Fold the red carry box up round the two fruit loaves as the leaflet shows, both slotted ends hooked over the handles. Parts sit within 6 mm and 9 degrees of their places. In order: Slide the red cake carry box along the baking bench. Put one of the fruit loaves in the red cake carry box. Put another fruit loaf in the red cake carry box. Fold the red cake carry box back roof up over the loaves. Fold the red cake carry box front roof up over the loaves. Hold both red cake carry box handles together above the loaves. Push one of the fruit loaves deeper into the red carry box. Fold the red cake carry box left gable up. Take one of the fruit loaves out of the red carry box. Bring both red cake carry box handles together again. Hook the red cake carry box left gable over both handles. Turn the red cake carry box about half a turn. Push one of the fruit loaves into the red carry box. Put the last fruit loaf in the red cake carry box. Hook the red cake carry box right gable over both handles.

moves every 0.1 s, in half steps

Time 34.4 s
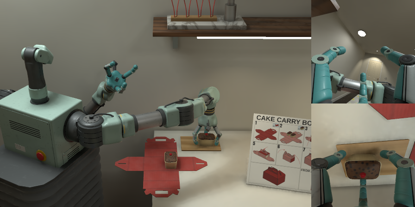C529 R561767643500600500419500558092t500446647i547527647m453527647e525696583 L468665613542432440420441510094t500555647i548473646m452473647e392753647

hold
hold
Rt500503500i498499500m502499500
Rt500512500i490494500m509495500
Rm510494500
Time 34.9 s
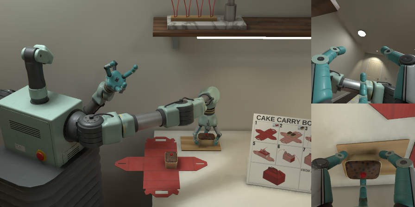C529 R561767643500600500419500558080t500453647i542524647m458524647e525696583 L468665613542432440420441510094t500555647i548473646m452473647e392753647

Rt500501500i498499500m502499500
Rt500503499i496498499m505497499
Rt500501499i499499499m501499499
Rt500505499i495497499m505497499
hold
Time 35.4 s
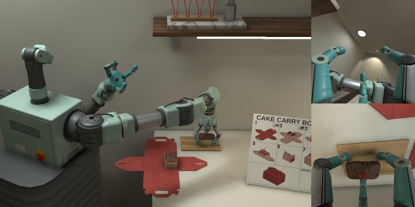C529 R561768643500600500419500558070t500457646i538521646m463521646e525696583 L468665613542432440420441510094t500555647i548473646m452473647e392753647

Rt500503500
Rt500503500i497498500m503498500
hold
Rt500503500i496499500
Ri496499500m504498500
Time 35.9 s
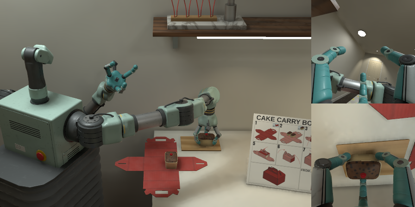C529 R561768643500600500419500558068t500458646i537520646m463521647e525696583 L468665613542432440420441510094t500555647i548473646m452473647e392753647

Rt500503500
R496492498
R496478498
R496458498t500504499i496498499
R496428498m504497499
